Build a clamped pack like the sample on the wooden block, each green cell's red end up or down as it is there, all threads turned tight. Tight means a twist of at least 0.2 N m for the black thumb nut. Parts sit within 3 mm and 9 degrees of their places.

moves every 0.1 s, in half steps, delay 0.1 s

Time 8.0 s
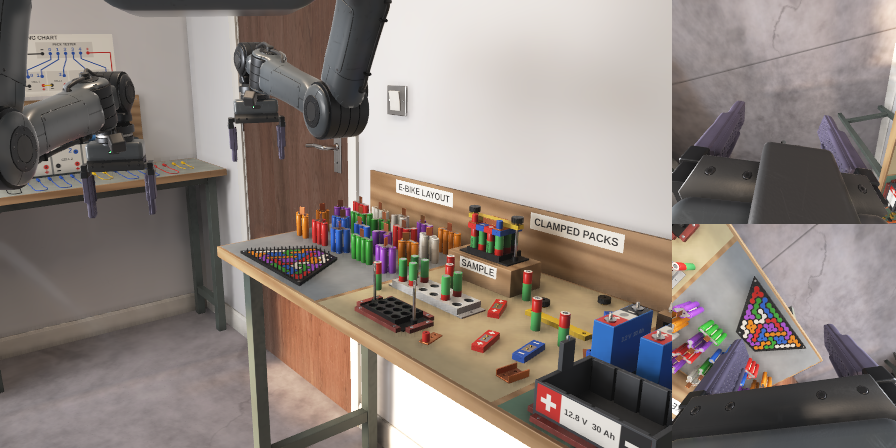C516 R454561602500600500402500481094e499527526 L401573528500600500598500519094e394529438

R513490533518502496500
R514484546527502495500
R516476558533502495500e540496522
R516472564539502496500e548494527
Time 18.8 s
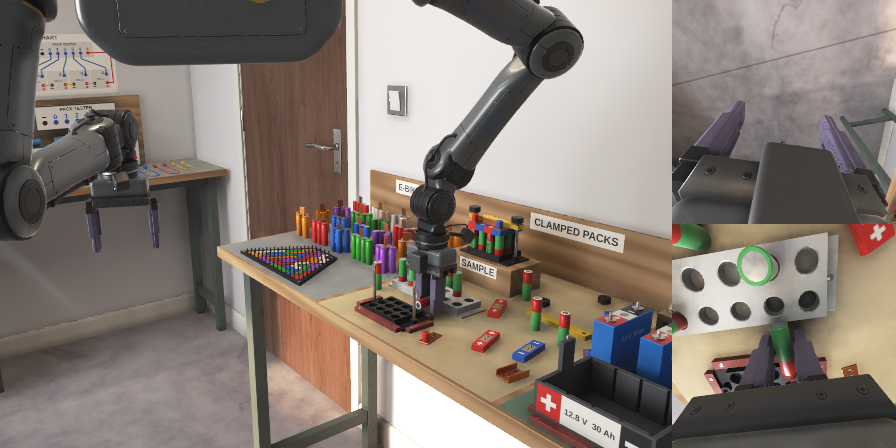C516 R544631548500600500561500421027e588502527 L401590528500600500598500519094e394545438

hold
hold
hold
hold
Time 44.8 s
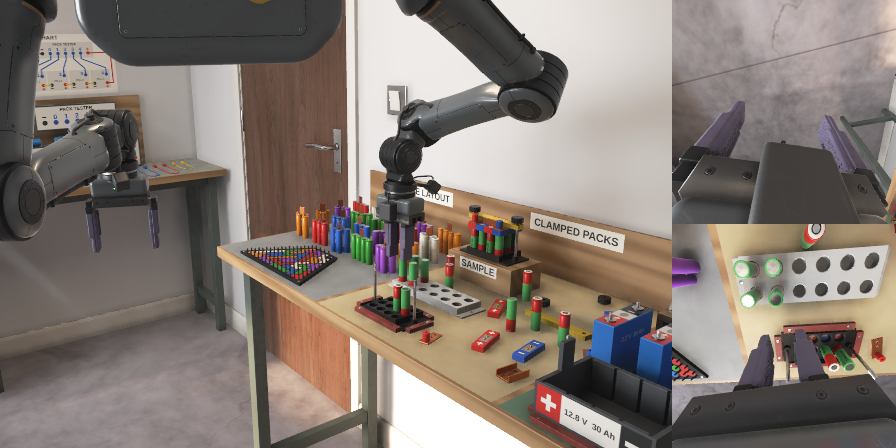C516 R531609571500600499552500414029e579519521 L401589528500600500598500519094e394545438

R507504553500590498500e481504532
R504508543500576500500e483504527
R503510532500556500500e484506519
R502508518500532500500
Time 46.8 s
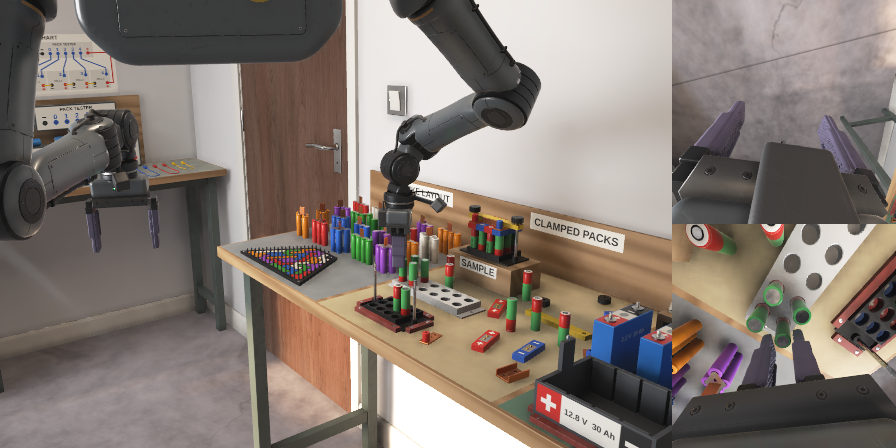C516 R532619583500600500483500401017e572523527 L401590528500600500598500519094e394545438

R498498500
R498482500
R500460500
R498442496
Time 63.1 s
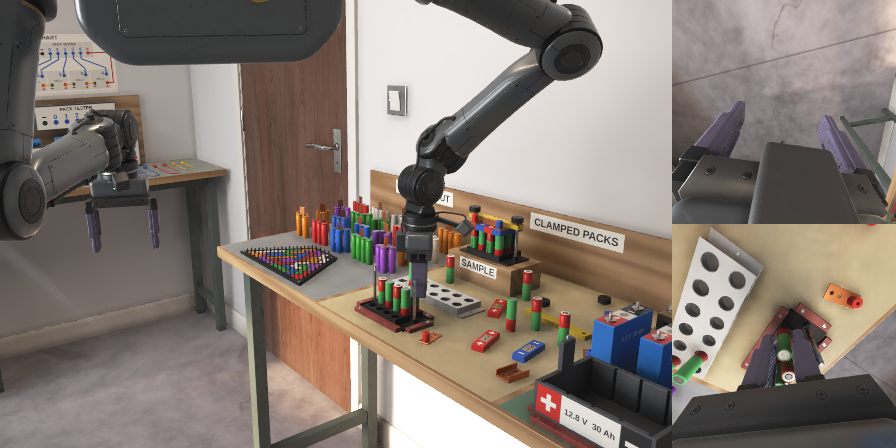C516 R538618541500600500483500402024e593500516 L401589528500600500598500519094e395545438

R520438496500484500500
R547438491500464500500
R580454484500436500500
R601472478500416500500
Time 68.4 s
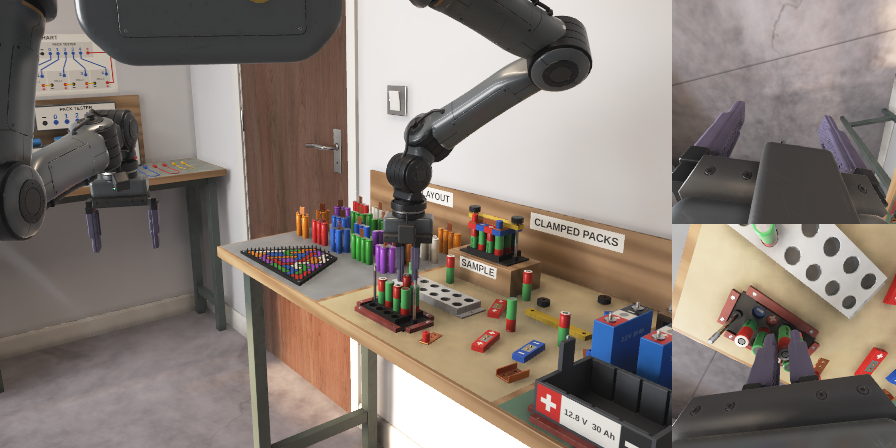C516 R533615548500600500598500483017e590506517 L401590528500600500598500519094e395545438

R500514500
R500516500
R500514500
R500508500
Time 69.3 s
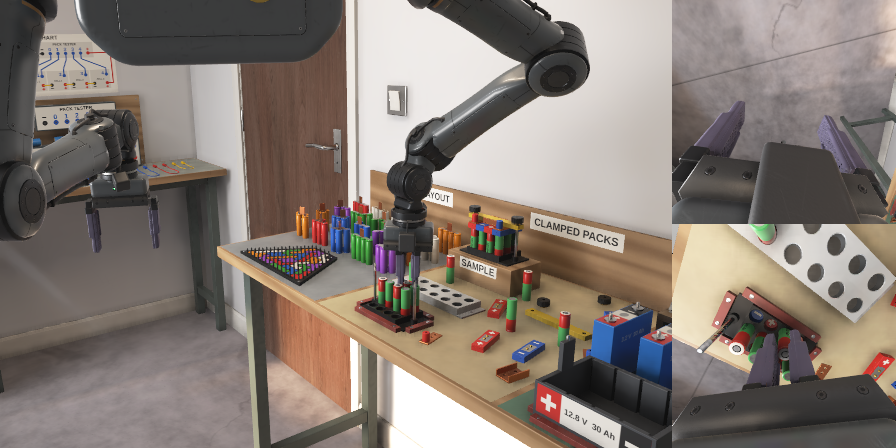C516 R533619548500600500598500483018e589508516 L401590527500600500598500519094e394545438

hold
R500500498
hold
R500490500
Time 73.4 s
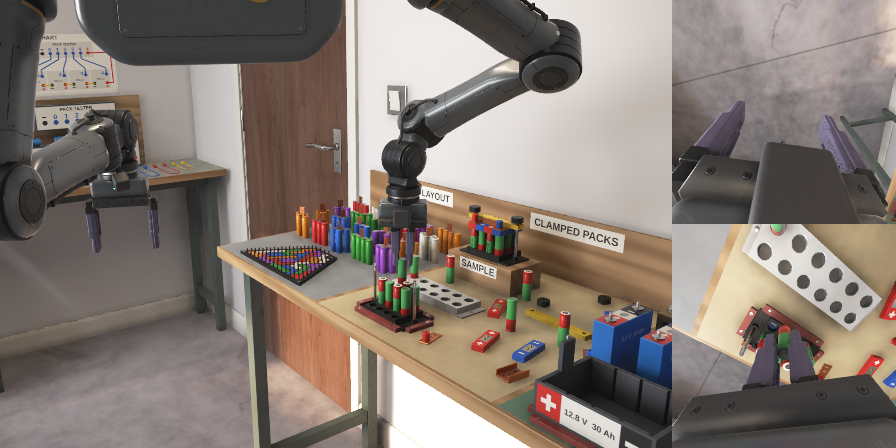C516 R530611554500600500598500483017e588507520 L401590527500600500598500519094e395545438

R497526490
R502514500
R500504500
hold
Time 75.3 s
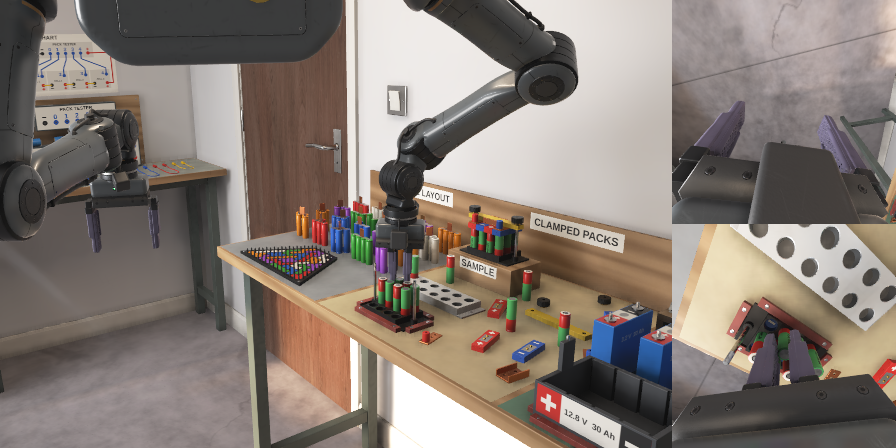C516 R530619553500600500598500483017e585512519 L401590528500600500598500519094e394545438

hold
hold
hold
R500492500
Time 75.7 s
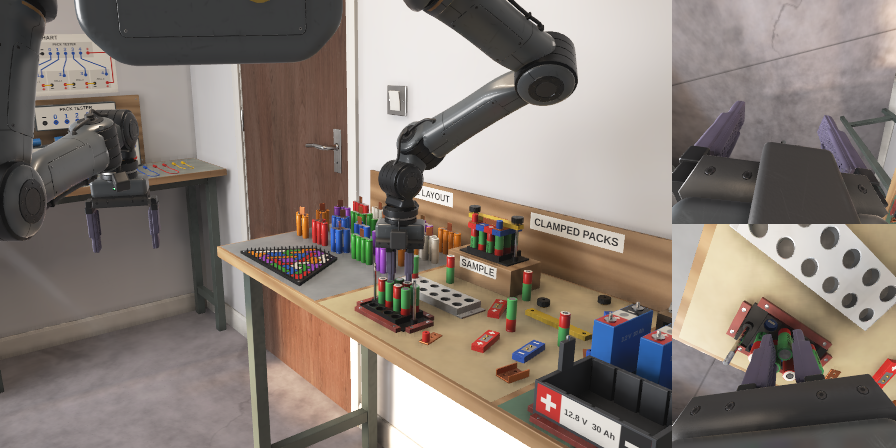C516 R530619553500600500598500483024e586512519 L401590528500600500598500519094e395545438

R500474500
R513460493500500500505
R536454479
R564462460
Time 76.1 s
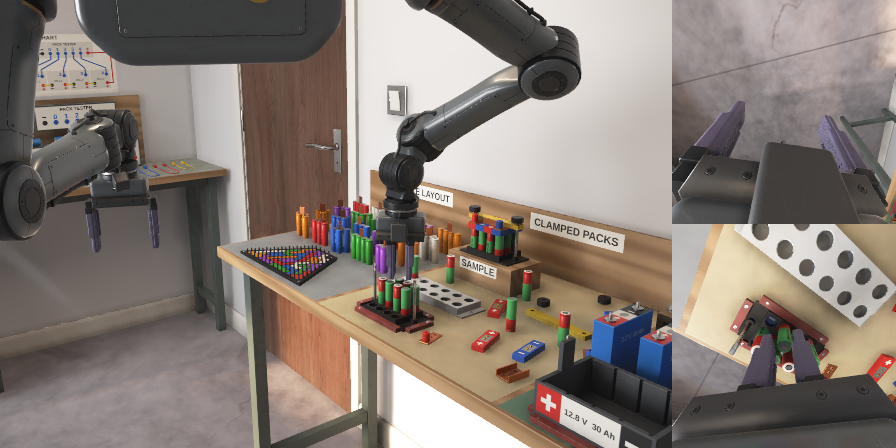C516 R532613552500600500598500483024e590504518 L400589528500600500598500519094e395545438

R589474448
R602486440
R607494436
R605498436
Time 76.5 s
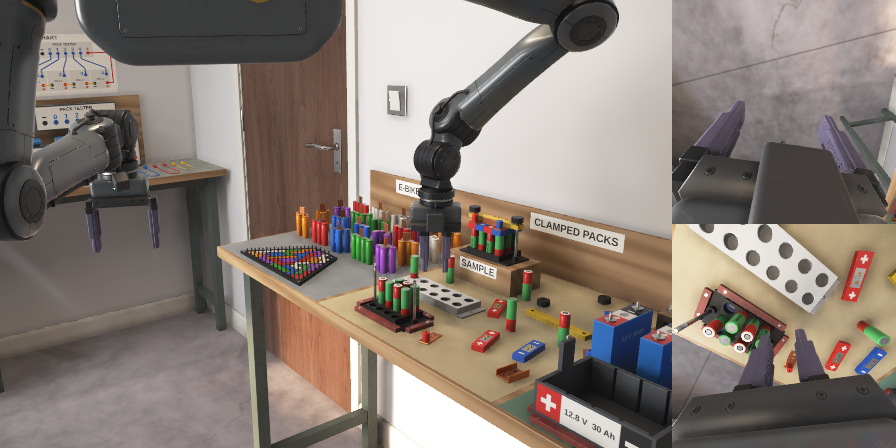C516 R552608540500600500598500483029e599481514 L401590528500600500598500519094e395545438

R605500436
R607500436
R609500436
R604504440
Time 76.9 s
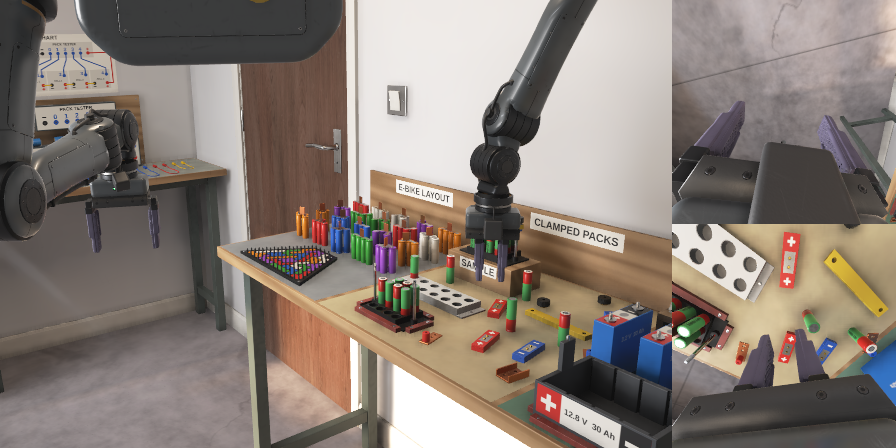C516 R576607525500600500598500483029e600465515 L401590528500600500598500519094e395545438

R596510443
R581516450
R564524460
R541522474
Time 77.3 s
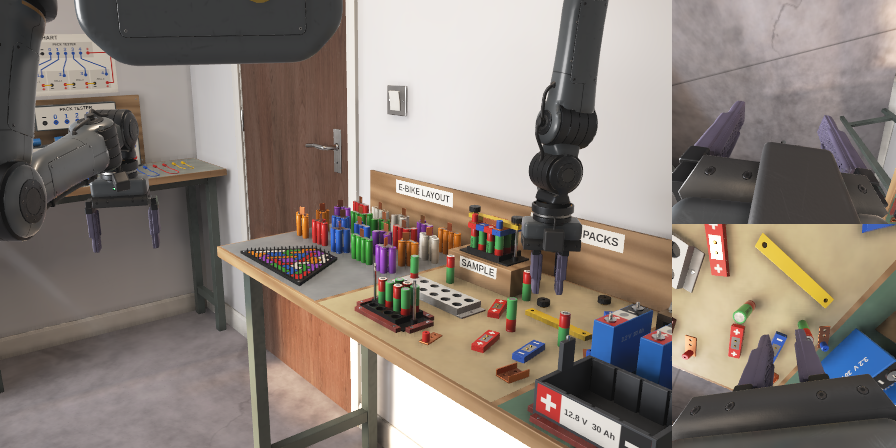C516 R596610514500600500598500483029e600465514 L401590528500600500598500519094e395545438

R517510490
hold
hold
hold
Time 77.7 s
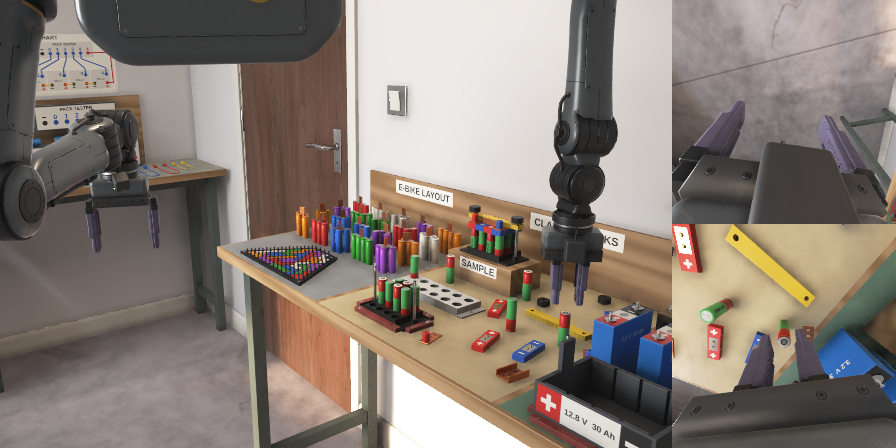C516 R600612511500600500598500483029e600467514 L401590528500600500598500519094e395545438

R498514500
R498528500
R498534498
R500532500500500500480
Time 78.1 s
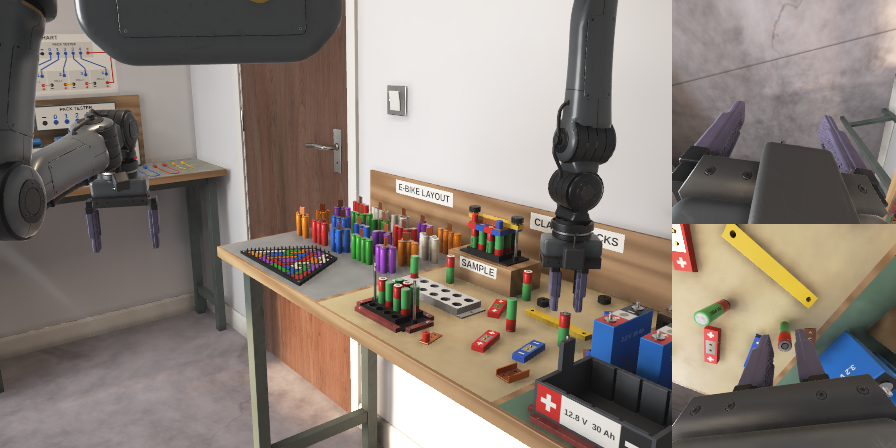C516 R599617511500600500598500483029e601472512 L401590528500600500598500519094e394545438

R500520502
R500506502
hold
hold
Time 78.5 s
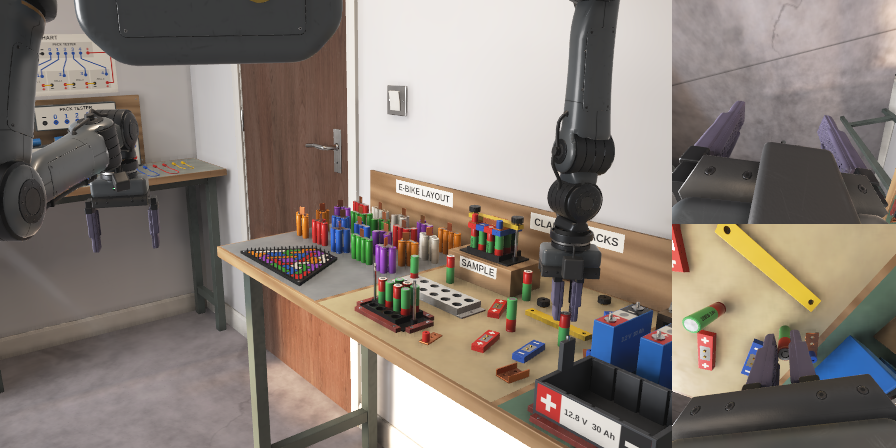C516 R600620511500600500598500483017e601474511 L401590528500600500598500519094e394545438

hold
R500496500
R500480500
R498462500
R487440509
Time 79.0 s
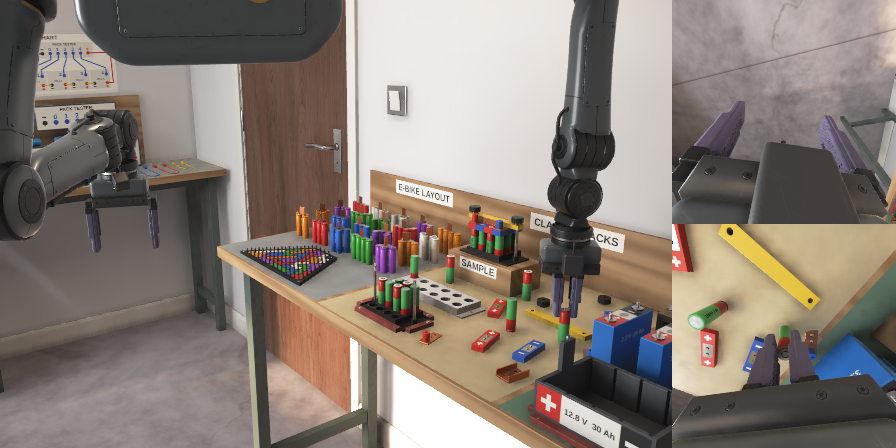C516 R599615511500600500598500483017e601470513 L401590528500600500598500519094e395545438

R470426519
R453416534
R433414544
R421426551
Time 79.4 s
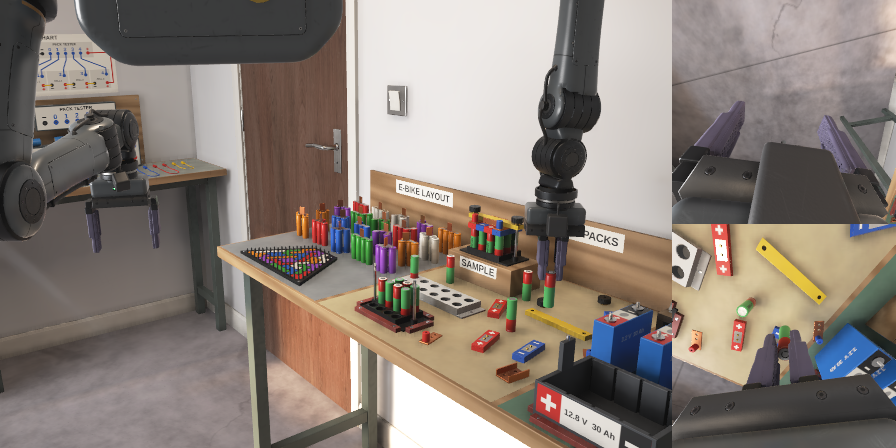C516 R589597518500600500598500483017e598452519 L401590528500600500598500519094e395545438

R410444556
R401468563
R397488566
R395498566
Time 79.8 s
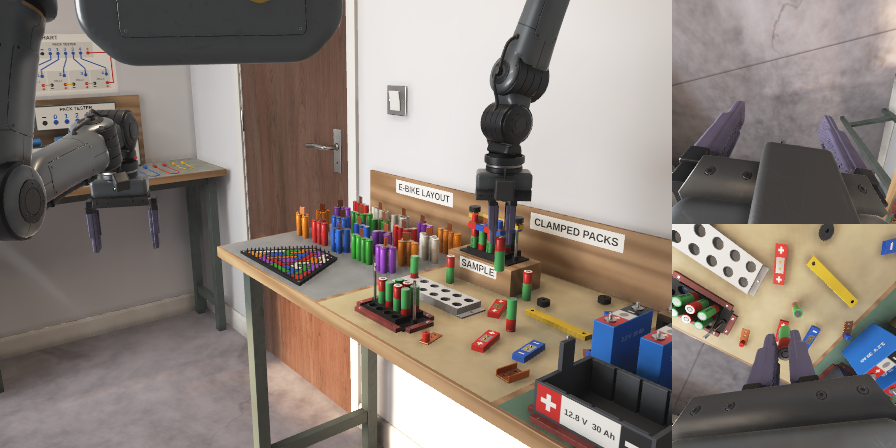C516 R567589532500600500598500483017e597450519 L401590528500600500598500519094e394545438

R395500568
R395500568
R397504566
R401518563
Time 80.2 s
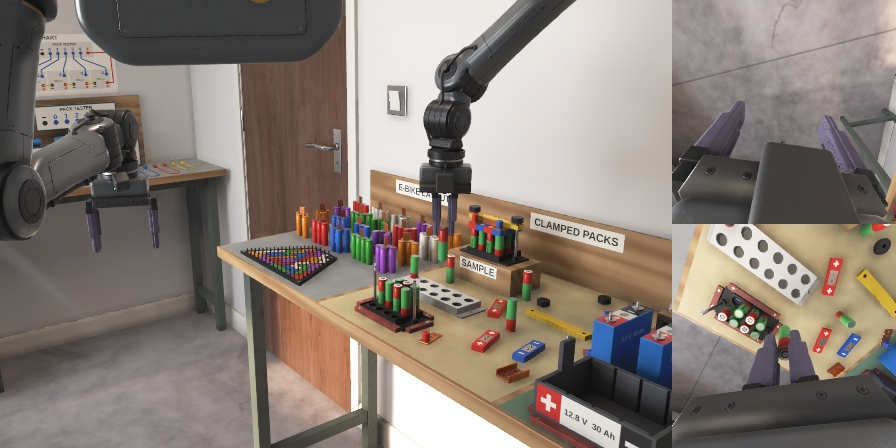C516 R544589547500600500598501482017e599479515 L401590528500600500598500519094e394545438

R408532559e444670519
R425556545e440620534
R451580529e449582527
R475584514
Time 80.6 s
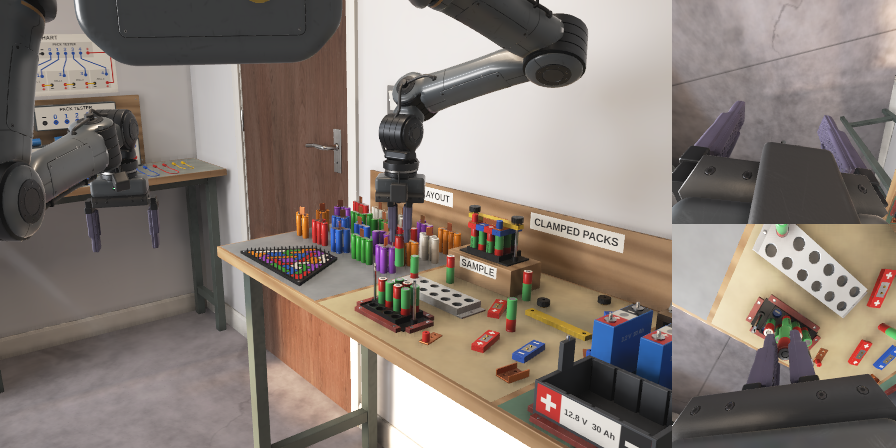C516 R527601557500600500598500482017e587509521 L401590528500600500598500519094e394545438

R489572505
R498552500
R502532500
R502516498
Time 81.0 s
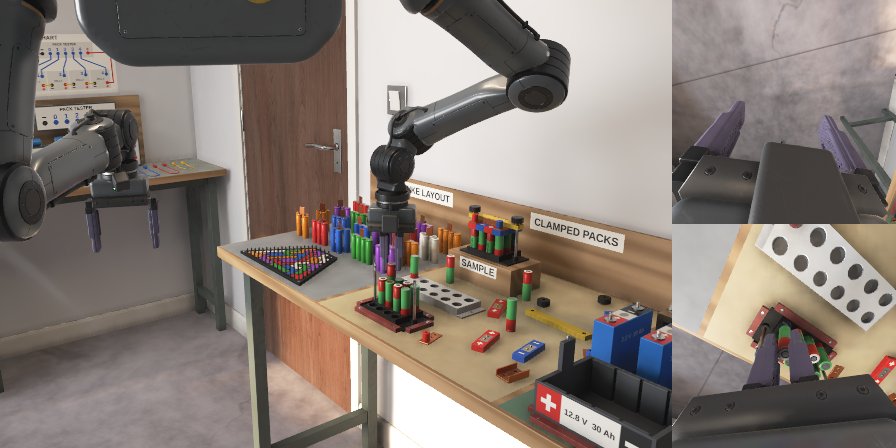C516 R526613558500600500598500483017e583515520 L401589528500600500598500519094e394545438

hold
hold
R500500500
hold
R500504500
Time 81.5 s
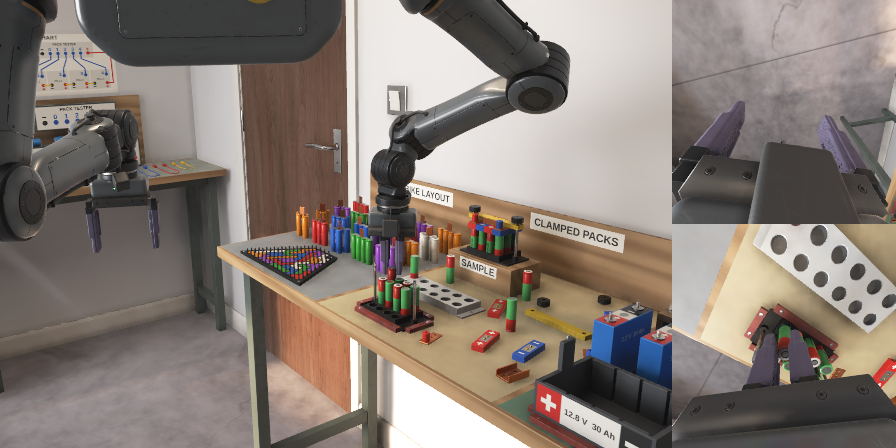C516 R526614558500600500598500483017e583515519 L401590528500600500598500519094e395545438

R500510500
R500514500
R500516500
R500514500
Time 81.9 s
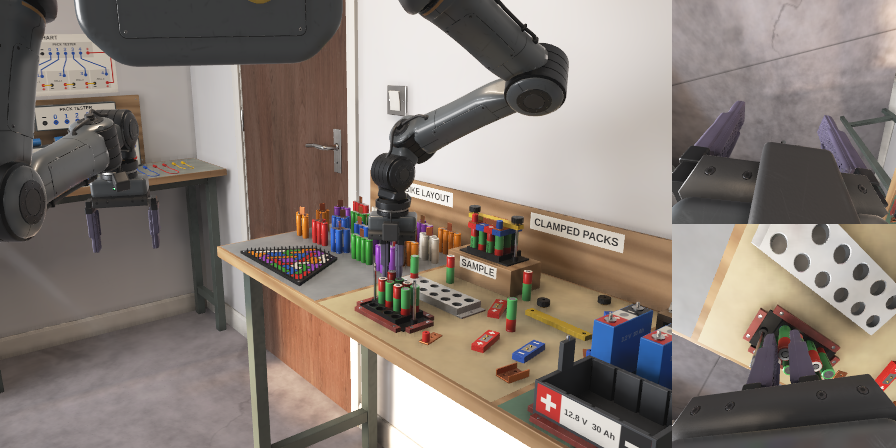C516 R526617558500600500598500483017e582516519 L401590528500600500598500519094e395545438

R500514500
hold
hold
R500502500500498500510
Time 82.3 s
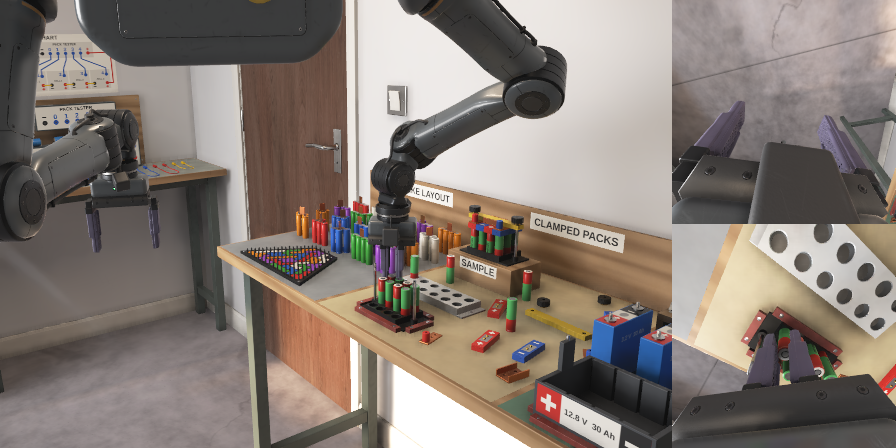C516 R526619558500600500598500483017e582517519 L401590528500600500598500519094e395545438

R500502500500498500507
hold
hold
R500498500
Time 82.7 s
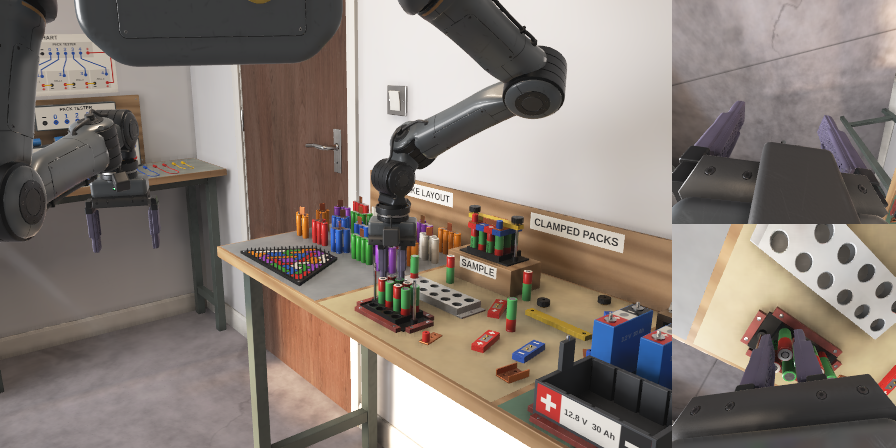C516 R526619558500600500599500483024e582517519 L401590528500600500598500519094e395545438

R500484500
R502468500500502500505
R519456490500508500500
R539454474500516500500
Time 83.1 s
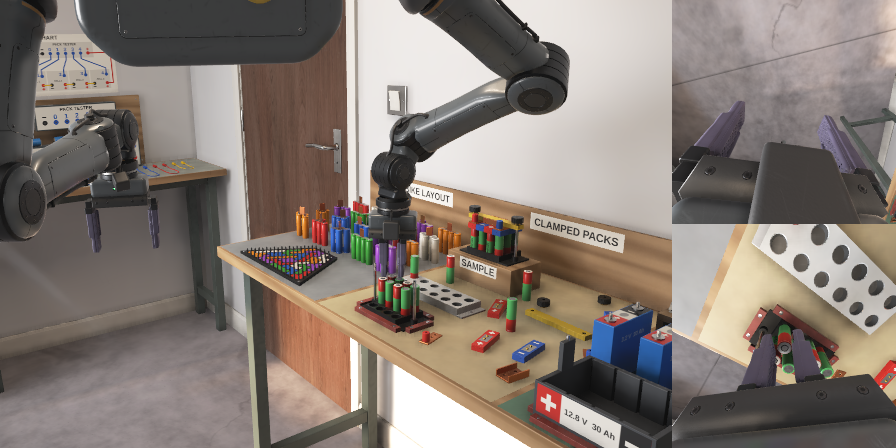C516 R528613557500600500598500481025e585513519 L400589528500600500598500519094e395545438

R567466456500528500500
R586480444500538500500
R596490439500542500500
R599496437500542500500
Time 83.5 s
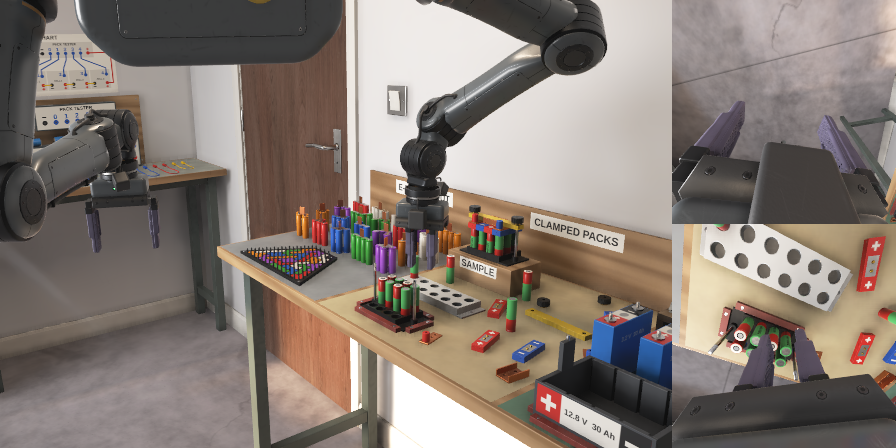C516 R546608546500600500590500455029e596493513 L401590527500600500598500519094e395545438

R597500437500542500500
R597502437500542500500
R592504441500540502500
R584510446500536502500
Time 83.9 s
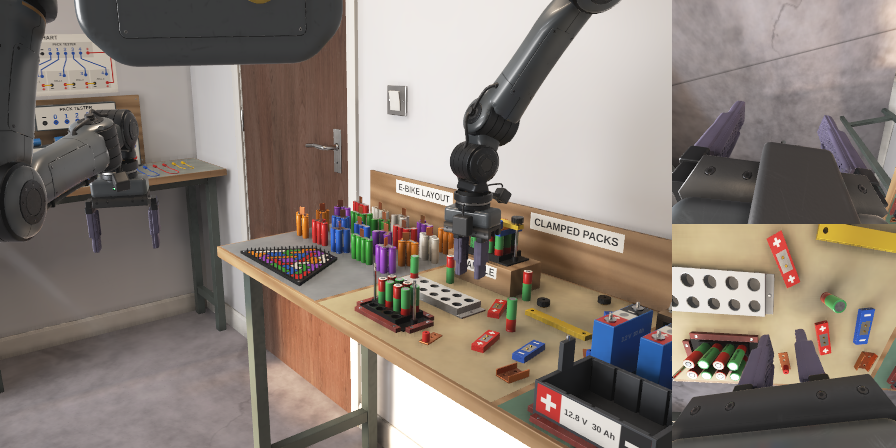C516 R567608532500600500571500429029e600472515 L401590528500600500598500519094e395545438

R568520458500530500500
R549526469500522500500
R526518480500512500500
hold
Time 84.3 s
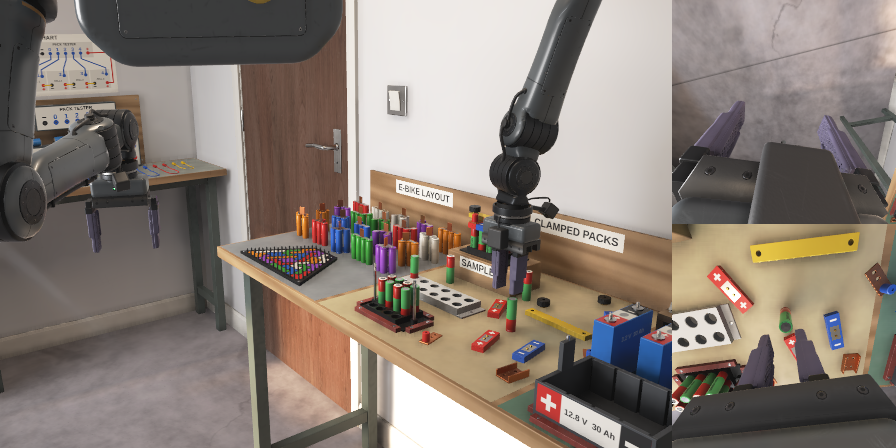C516 R578612525500600500558500418029e600470515 L401590527500600500598500519094e395545438

hold
hold
R500514500
R500528500
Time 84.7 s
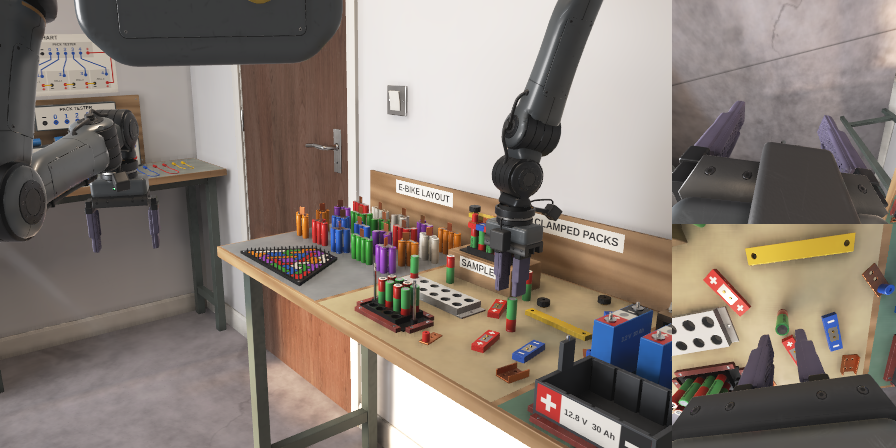C516 R578613525500600500558500418029e600472514 L401590528500600500598500519094e395545438

R498534500
R500532502500500500480
R500520502
hold
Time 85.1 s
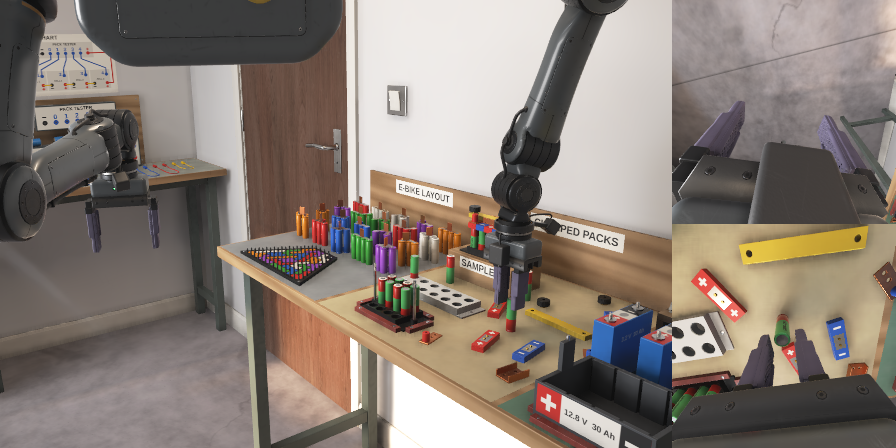C516 R578620524500600500557500418027e600478511 L401590528500600500598500519094e394545438

hold
hold
hold
R500496500
R500480500
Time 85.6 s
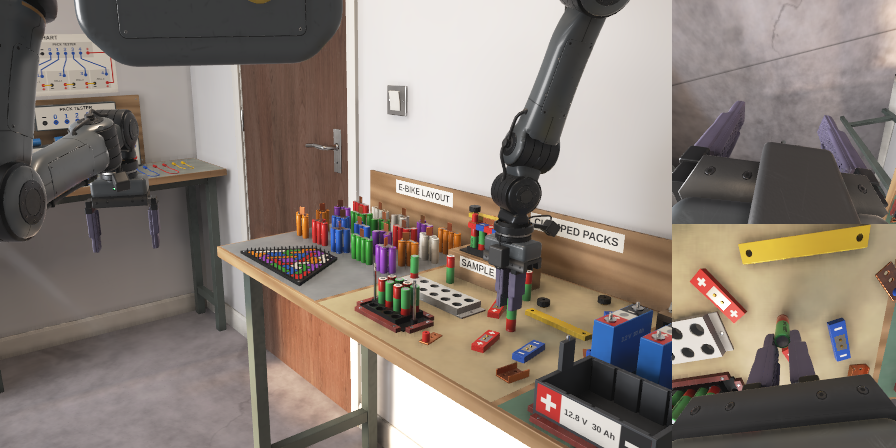C516 R578619525500600500558500418017e600478511 L401590528500600500598500519094e395545438

R498462500
R482446504
R457436508
R433432511
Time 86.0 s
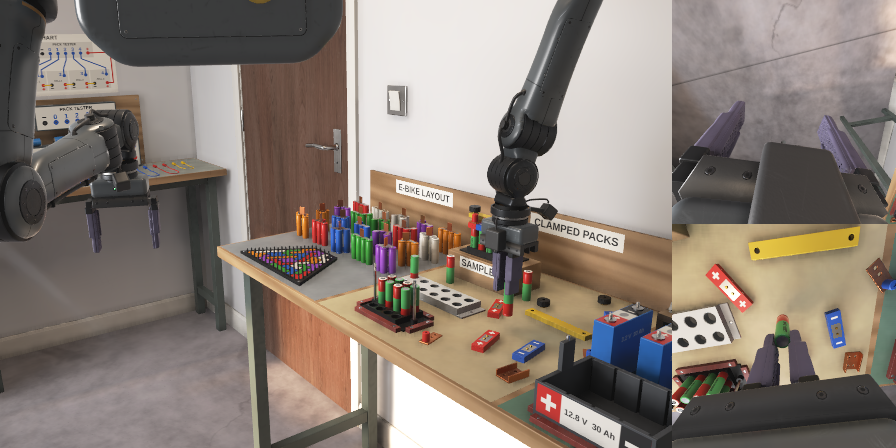C516 R573608525500600500558500418017e600468516 L401590528500600500598500519094e395545438

R412432514
R402436517
R398442516
R394448516
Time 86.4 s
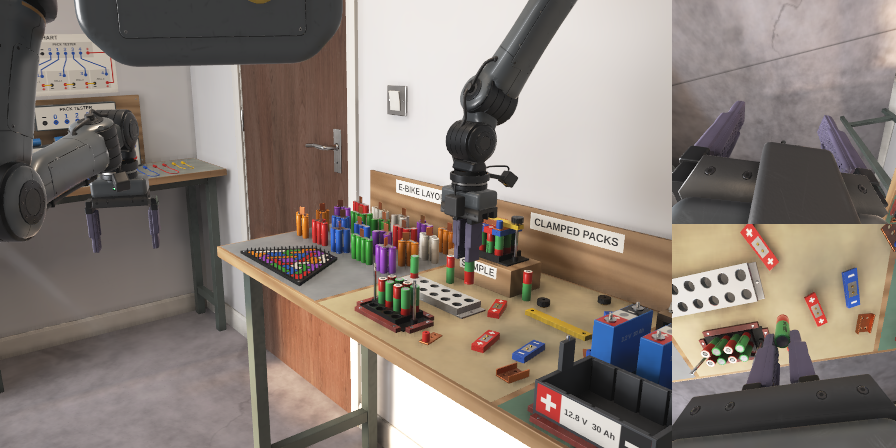C516 R552594529500600500558500418017e599464517 L401590528500600500598500519094e394545438

R392460516
R400494516
R410532515e466672477
R435566510e458642482
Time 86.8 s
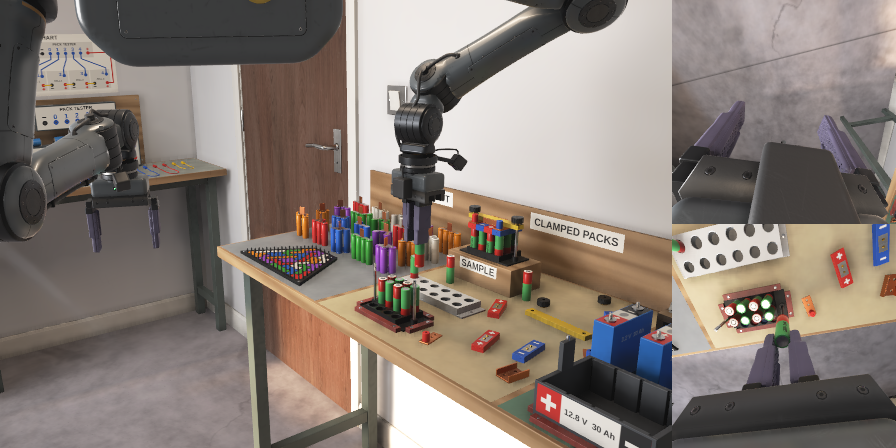C516 R530592532500600500557500418017e597493512 L401589527500600500598500519094e394545438

R463588506e464596482
R486586501
R492570499
R498550500
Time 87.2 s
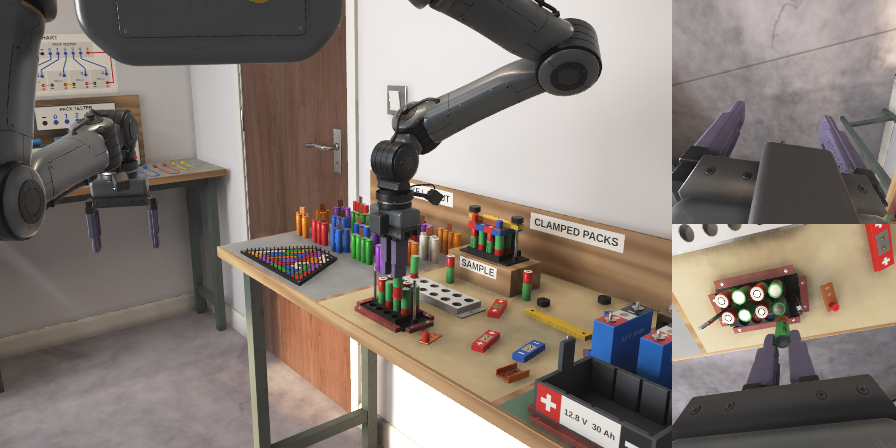C516 R525610533500600499558500418017e590509509 L401589528500600500598500519094e394545438

R500532500
R502516498
R500504498
hold
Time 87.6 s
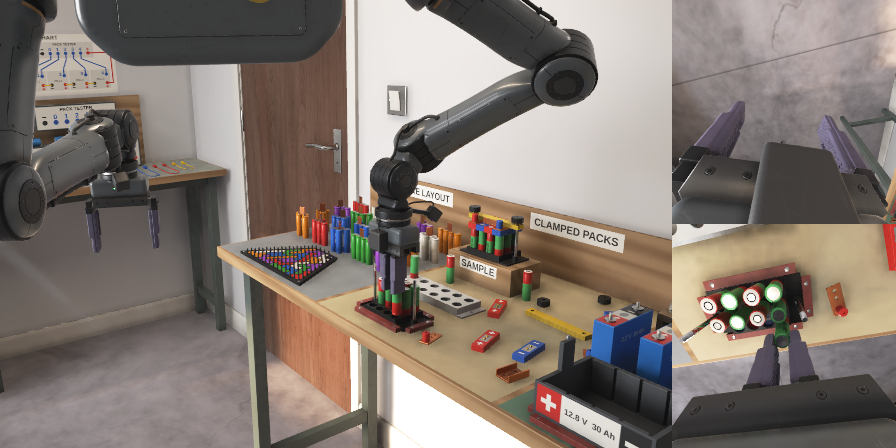C516 R525614533500600500558500418017e589511508 L401590528500600500598500519094e394545438

hold
R500504500
R498510500
R498514500
R500514500
